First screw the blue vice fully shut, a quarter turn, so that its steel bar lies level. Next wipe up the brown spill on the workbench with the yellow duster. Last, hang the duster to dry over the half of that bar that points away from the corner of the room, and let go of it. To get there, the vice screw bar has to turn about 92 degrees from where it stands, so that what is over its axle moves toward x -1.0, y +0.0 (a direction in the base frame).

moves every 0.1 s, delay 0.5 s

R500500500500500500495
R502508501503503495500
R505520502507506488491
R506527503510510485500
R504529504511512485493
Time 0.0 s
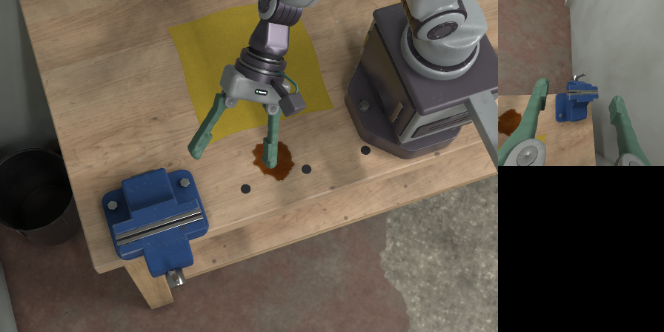C570 R503732333474567430409460496100

R502529505512514486500
R500528506513516488494
R496525505512517491500
R493523504511518494500
R491520502510518497492
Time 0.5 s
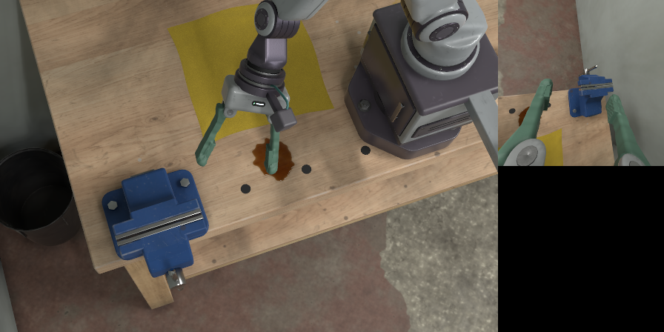C570 R505742335480579443402479504083

R489515499507517501500
R487513497505516503492
R488510495503514503500
R490505493501510503500
R494502495500506502500
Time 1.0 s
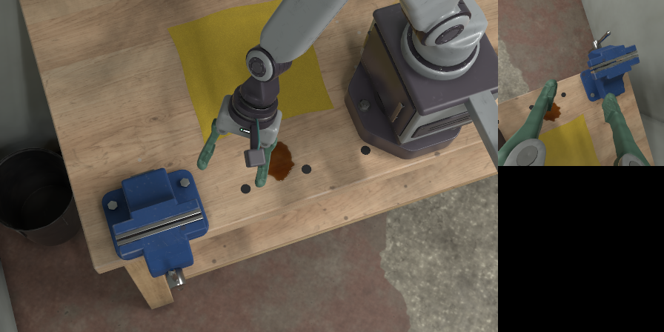C570 R502756337478593470407489534069

R497501498500503501500
hold
hold
hold
R494501496500506503495
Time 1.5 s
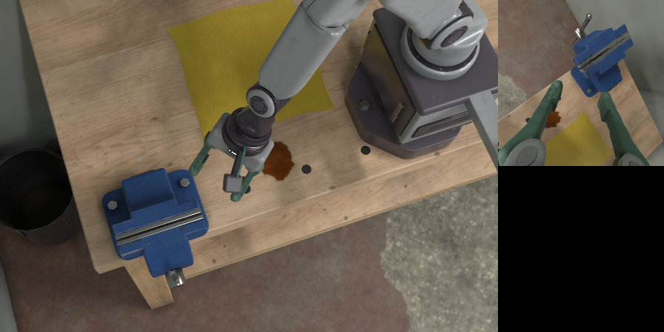C570 R497760334469592478415483550061

R488502492501513505490
R488502488499513507500
R488501486496511507500
R489500483494509507496
R490499478492509508500
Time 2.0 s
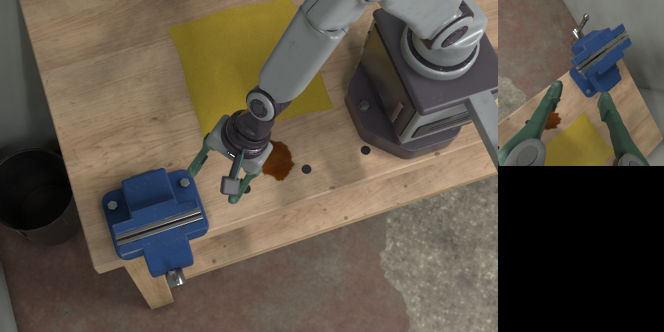C570 R496760333466592480418482554059

R490499474490508508496
R492500470487507507500
R495501466484506506500
R498501463483504504500
R501501464483503502500
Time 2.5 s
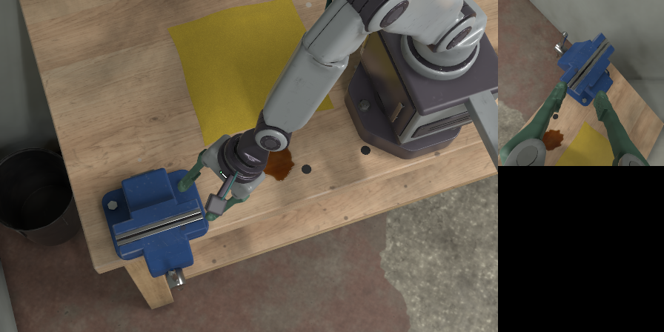C570 R490761325451585482433477571047

R502500476488502501500
R501500491495501500497
R500500499499500500500
hold
hold
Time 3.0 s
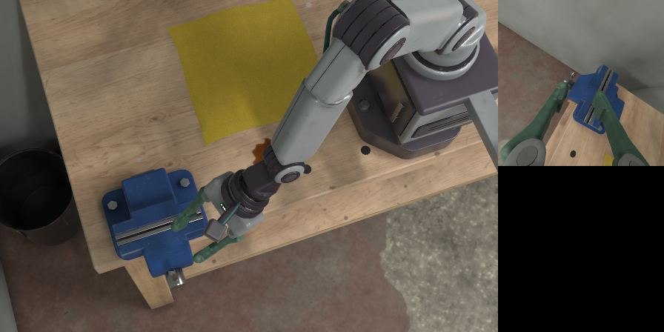C570 R488761307442574465442492581043

hold
hold
R492511496500500500497
R483522491499501500495
R479527490
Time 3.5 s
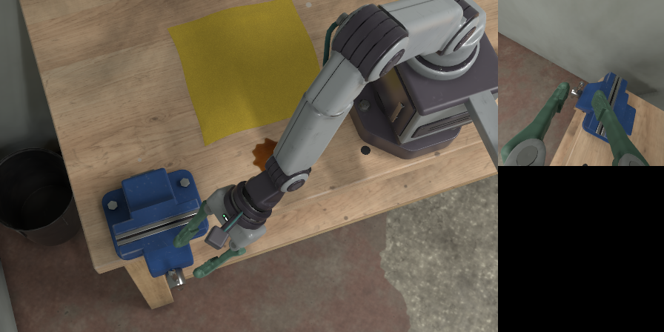C570 R488761305442572462442496582040

R481525491
R489516494
hold
R500500500
R500499500500500500465
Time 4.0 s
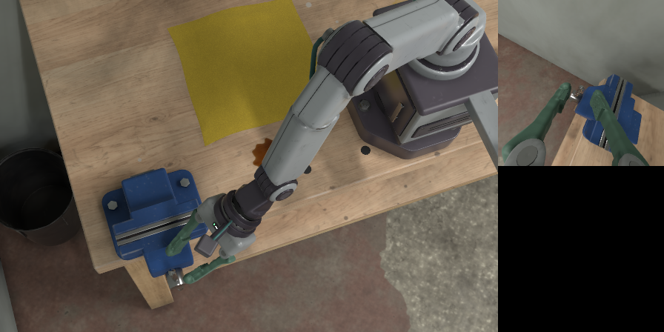C570 R483769302441572462443497582035

hold
R500500500
hold
hold
hold
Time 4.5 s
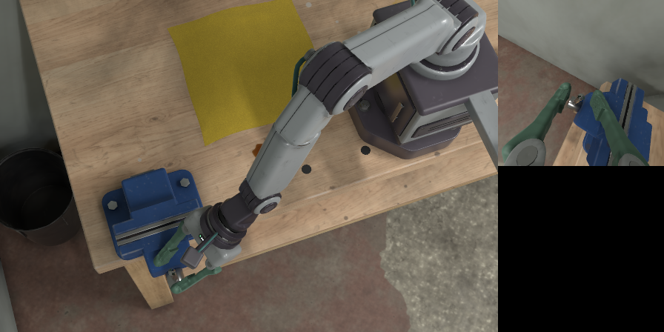C570 R480773300441572462443496582034

hold
hold
R510501503500503501500
R519503507500506503500
R525506509501505505500
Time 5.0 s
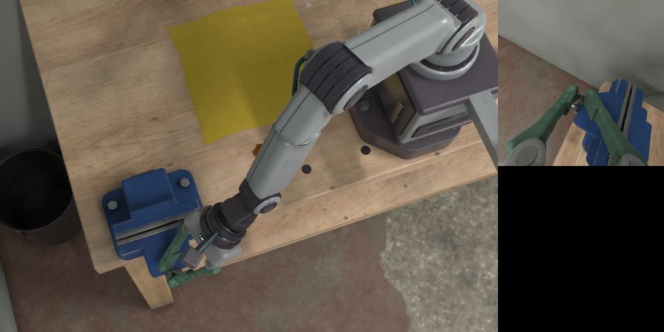C570 R480773300441572462443496582011

R524509509502503507500
R522513508503503507500
R520516508504504507500
R518519508504504506500
R516522507503504506500
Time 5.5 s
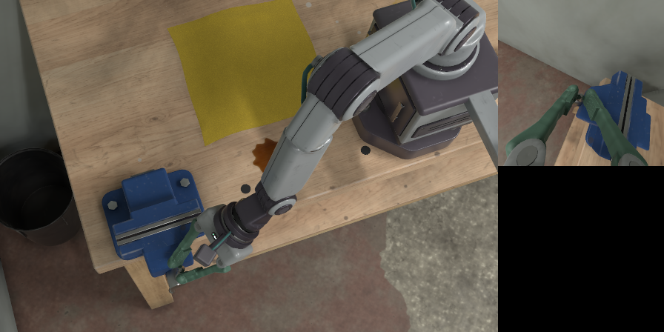C570 R487774303434567467449492586012

R513524506503505507500
R510525505503504507500
R506526504503504507500
R504524504502504506500
R502516503502503503500
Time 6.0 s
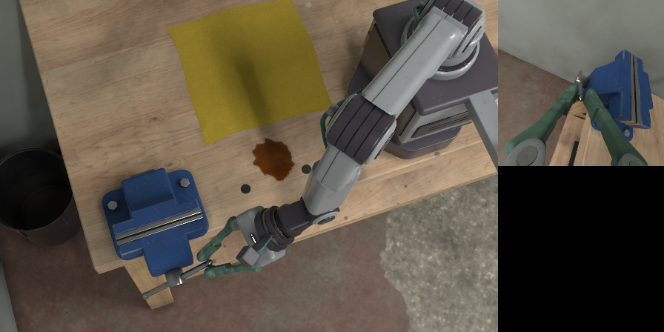C570 R496783307423558475457481588012

hold
hold
R502509503501500497519
hold
hold
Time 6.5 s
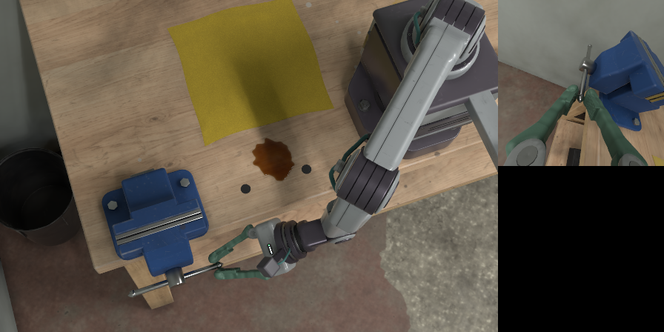C570 R498791307415549481466474590011

hold
R502498501501500500508
R512488506503498501500
R520480513506496501506
R514482527508494500500
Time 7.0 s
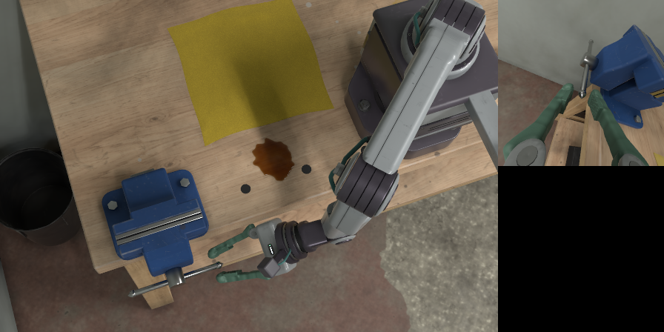C570 R498793308416551482465474590030

R502489541508492500503
R493496548506493499500
R489500549503495498504
R487502549498498497500
R487502549494500496504
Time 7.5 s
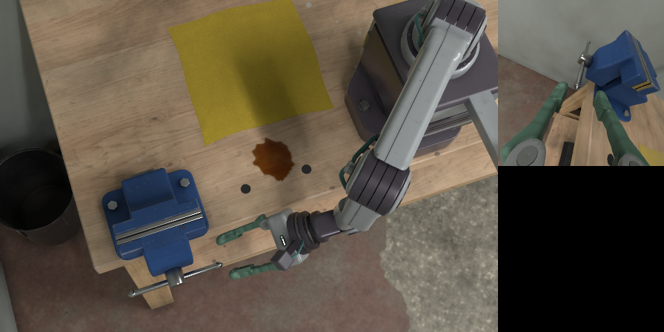C570 R504787315416552481461467586045

R487501548490503495500
R487501548488505494504
R487502549486507493500
R488502549486507493504
R492501550489505493500
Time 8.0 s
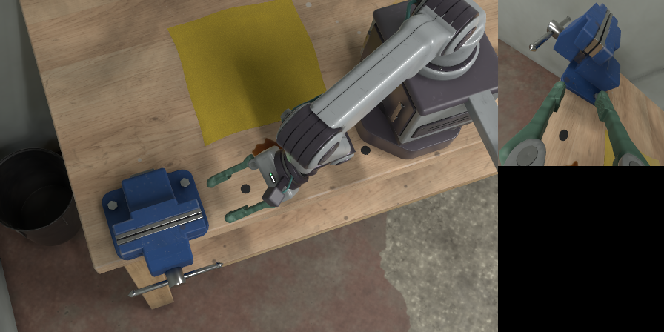C570 R497787343421556475452470583056

R496501550493503494504
R501501550496501495500
R505502550499501495505
R512502549500501495500
R518502548501501495504
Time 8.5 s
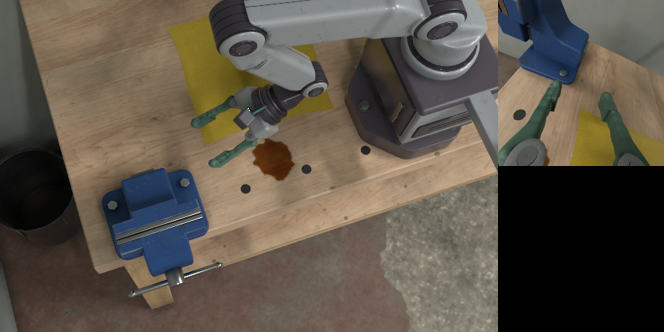C570 R491787370426560470459495591067

R523501546502502494500
R525501544502502494504
R525502540502502495500
R522502535502502495500
R514501521
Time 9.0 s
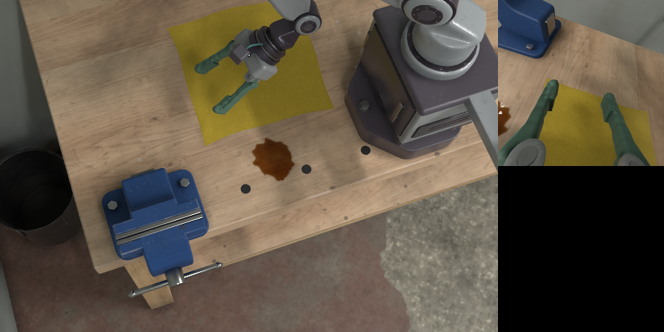C570 R495788394430565470460500592077

R504500508
hold
hold
hold
R500500500
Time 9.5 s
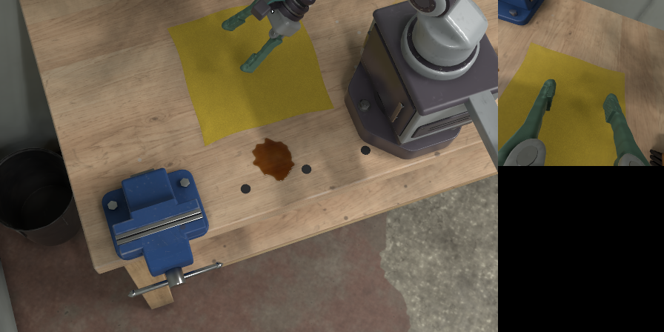C570 R507789413436572474463501593081

R503506500501499499500
R507518499501498497500
R510526498501498496500
R512528498502498496500
R509521499502498497500
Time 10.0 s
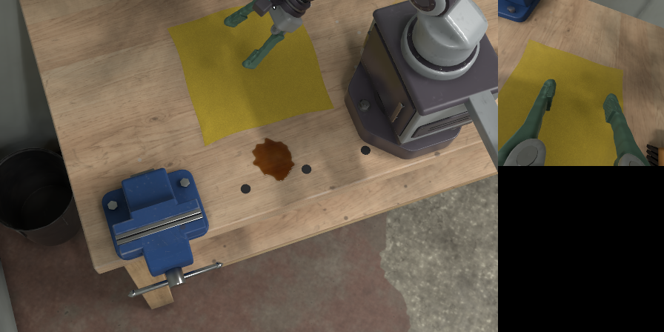C570 R507789413436572474463500593081

R504510500501499498500
R502504500
R501504500500500499490
R501504500500500499490
R501504500500501499490
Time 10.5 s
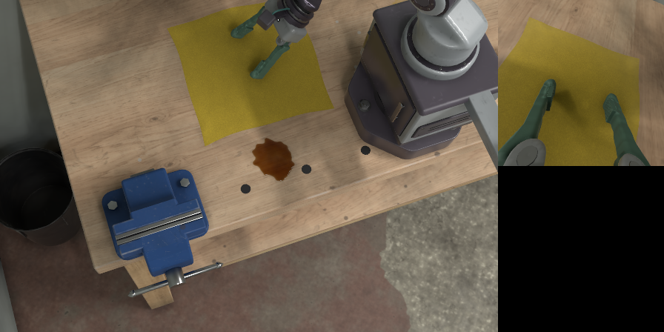C570 R511800412440576474459500591081

hold
hold
hold
hold
R500504500500500499490
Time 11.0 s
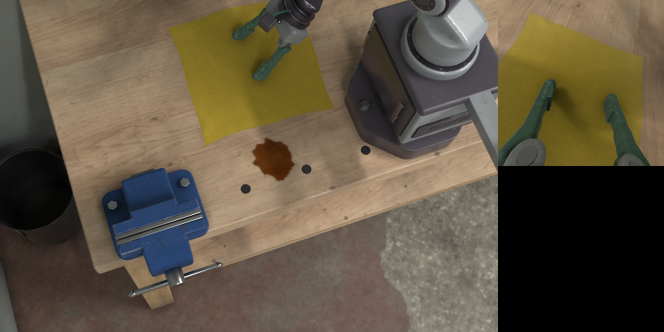C570 R511800413441576474459500591081

R500504500500500499490
R500504500500500499490
R500505499500500499490
R500505499500500499490
R500505500500500499490
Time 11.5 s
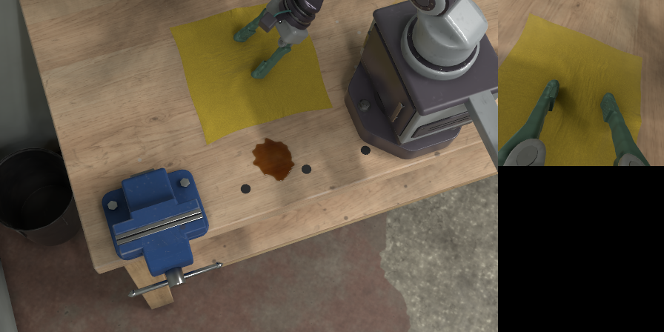C570 R512800413441576474459500591067

R500505500500501499490
R500505500500501499490
R500505499500500499490
R500504500500500499490
R500504500500500499490
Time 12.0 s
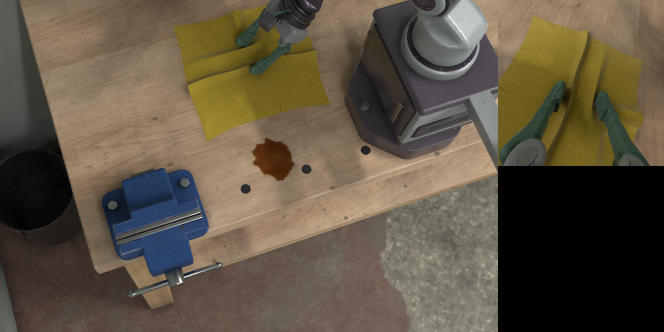C570 R512800413441576473459500591043

R499504500500500500490
R499504499500500500490
R500503500500500500493
R500503500500500499494
R500503500500501499495
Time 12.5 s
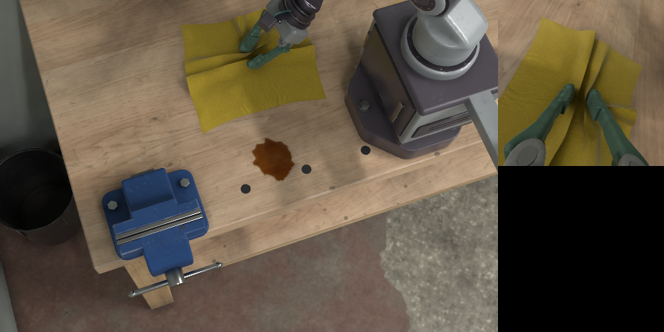C570 R512800413441577474459500591019

hold
R500502500500500500500
hold
hold
hold
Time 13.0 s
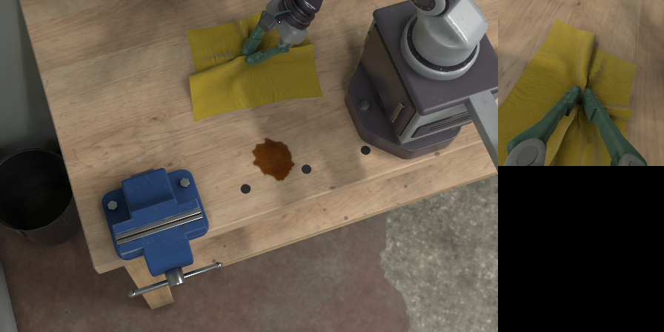C570 R512800413441577474459500591003

hold
hold
hold
hold
hold
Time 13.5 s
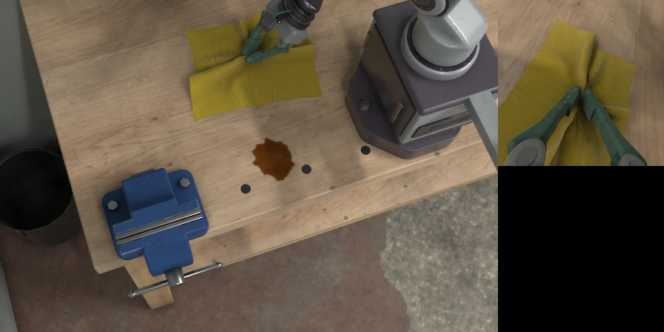C570 R512800413441576474459500591002

hold
hold
hold
R497499487498492501500
R495496474497483502500
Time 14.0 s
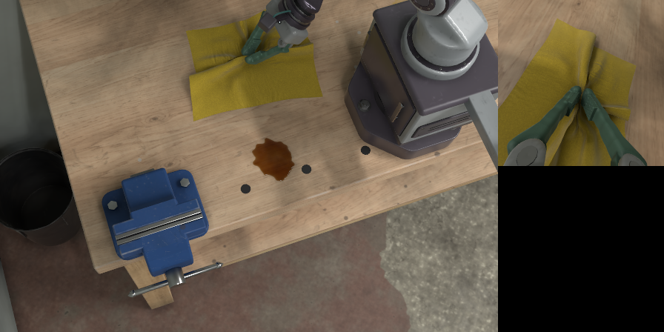C570 R512800413441576474459500591002

R495493468496479503500
R496491469496478504500
R499492468496478504500
R504495466496478504500
R511498464496479504500
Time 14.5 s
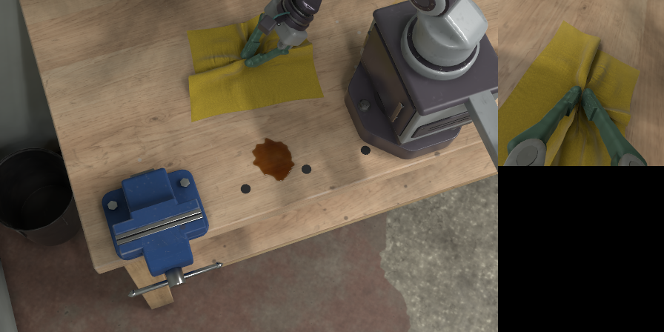C570 R511800407444575465449501586002

R518501462496480503500
R524504462496481503500
R527506464497482503500
R522507466497485502500
R513506468498488501500
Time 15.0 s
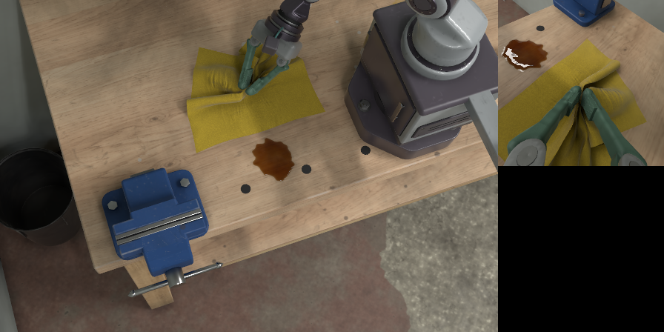C570 R513797387460568438417502555002

R497504476499493501500
R483503484
R475502487
R475502487
R484502488
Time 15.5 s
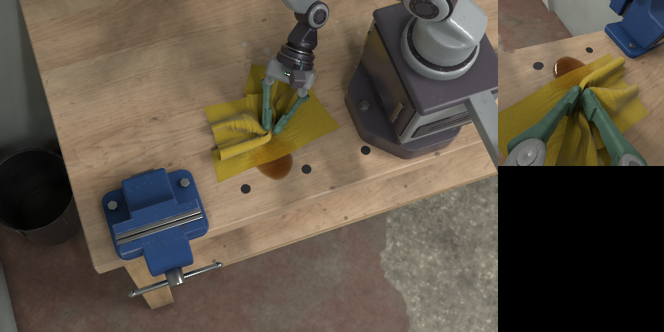C570 R524799370476563427405500532002

R495502489
R508502492
R520502494
R526502496
R527502496500500499500
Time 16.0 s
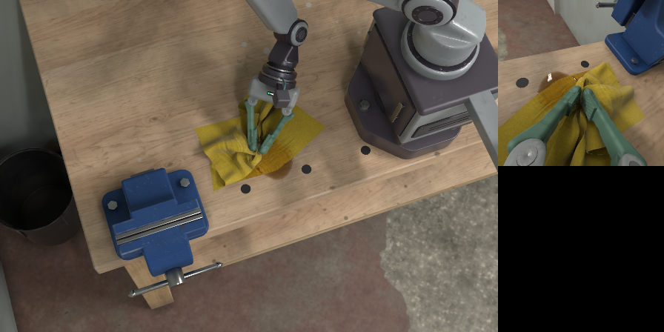C570 R515799362477563426404500529002

R526502495
R521502494500499499500
R504502493
R486502491500501499500
R475502489
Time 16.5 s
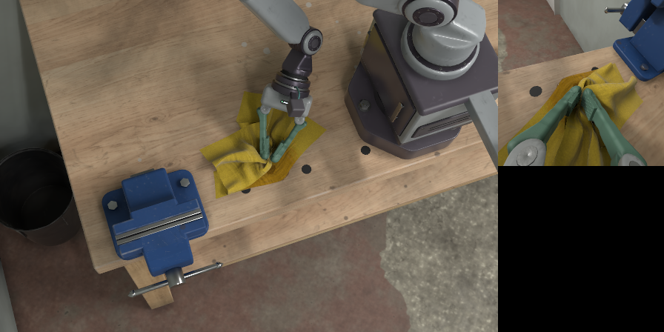C570 R524799359477563426404499529002

R472502489
R472502489
R474502490
R488502491
R505502492
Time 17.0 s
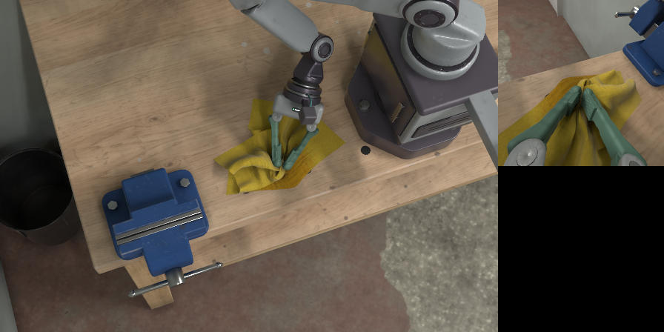C570 R525800355478563425404501529002

R518502494
R525502496
R527502497500499500500
R526502497500498500500
R520502495500497499500
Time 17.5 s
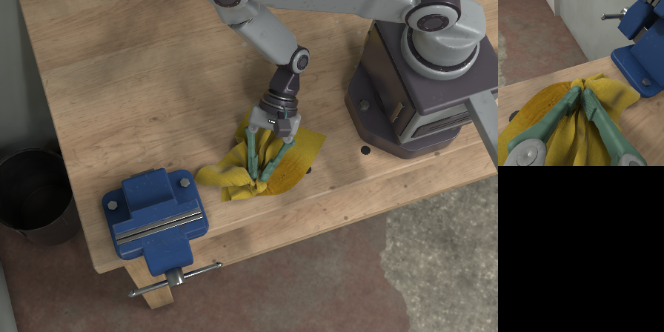C570 R518800349477563426404500529002

R511502493500497499500
R496502491500500499500
R483502489500504499500
R475502488
R474501488
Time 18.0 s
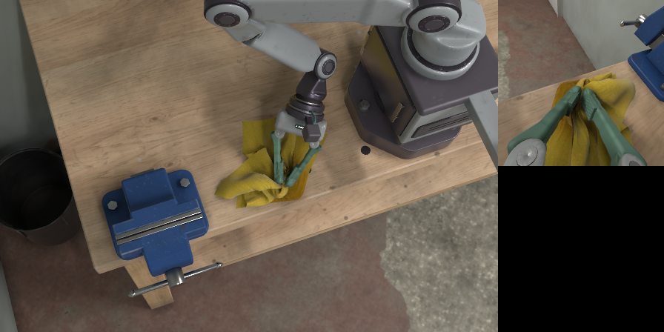C570 R530800347479562425403500526002

R482501493
hold
R496501500
hold
hold
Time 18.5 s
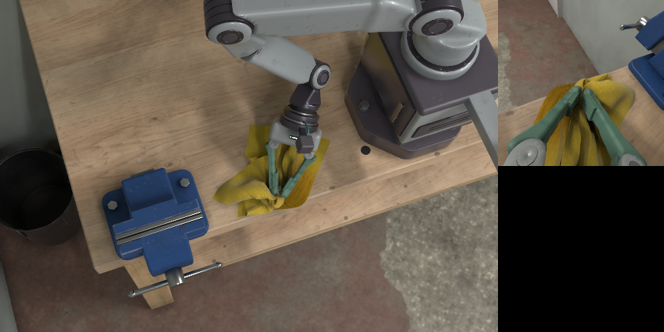C570 R523800342479563425404501528002

hold
hold
hold
hold
hold
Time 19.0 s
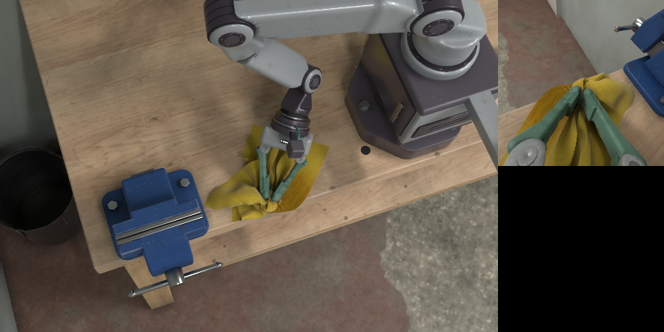C570 R522800341478563425404501528002

hold
hold
hold
hold
hold
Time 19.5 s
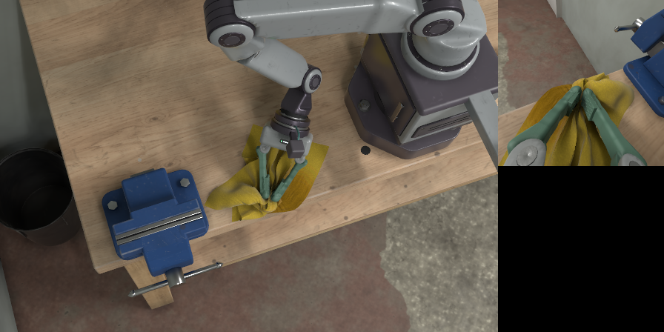C570 R522800341478563425404501528002

hold
hold
hold
hold
hold
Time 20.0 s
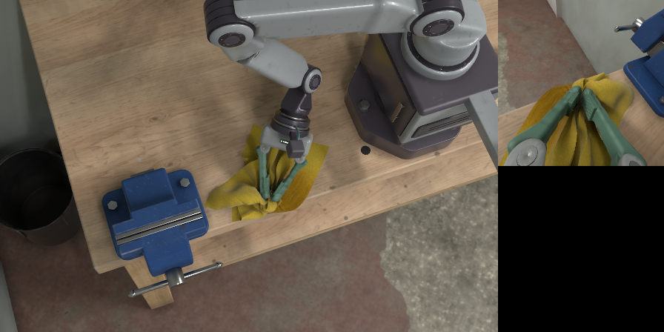C570 R522800341478563425404501528002

hold
hold
hold
hold
hold
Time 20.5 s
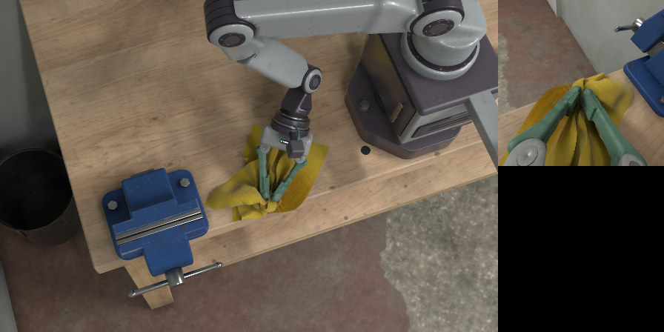C570 R522800341478563425404501528002

hold
hold
hold
hold
hold
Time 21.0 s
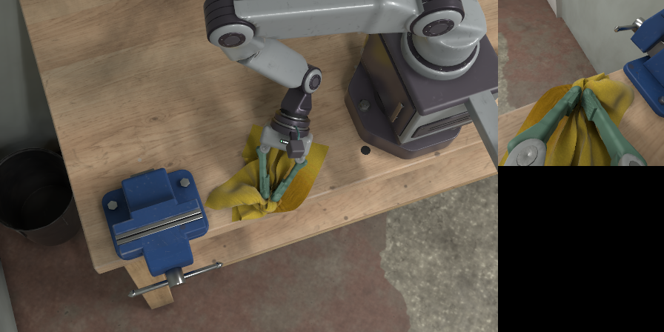C570 R522800341478563425404501528002

hold
hold
hold
hold
hold
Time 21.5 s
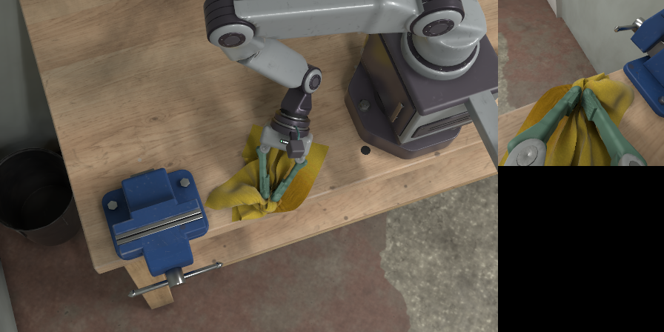C570 R522800341478563425404501528002

hold
hold
hold
hold
hold
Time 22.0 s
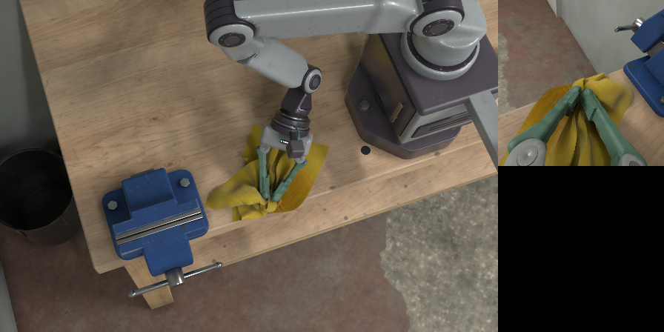C570 R522800341478563425404501528002

hold
hold
hold
hold
hold
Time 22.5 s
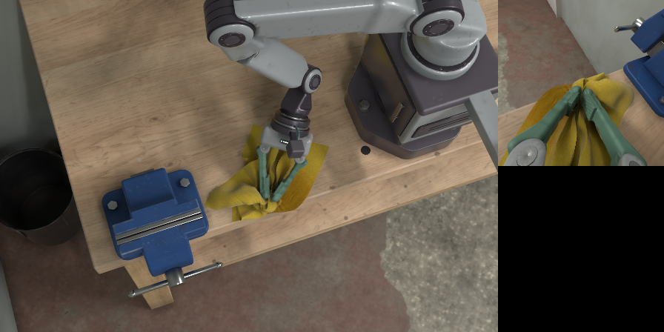C570 R522800341478563425404501528002

hold
hold
hold
hold
hold
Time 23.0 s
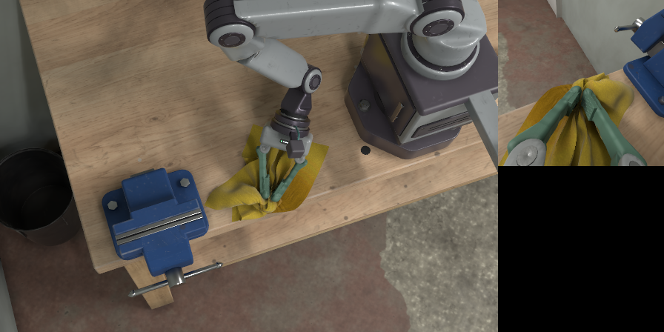C570 R522800341478563425404501528002

hold
hold
hold
hold
hold
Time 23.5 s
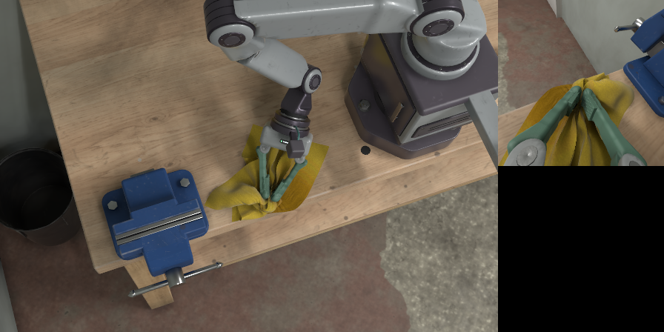C570 R522800341478563425404501528002

hold
hold
hold
hold
hold
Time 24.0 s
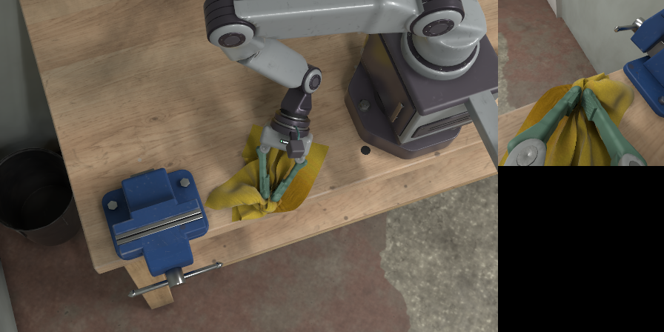C570 R522800341478563425404501528002

hold
hold
hold
hold
hold
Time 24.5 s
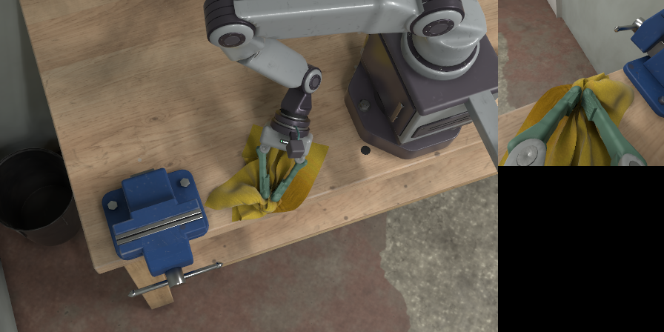C570 R522800341478563425404501528002

hold
hold
hold
hold
hold
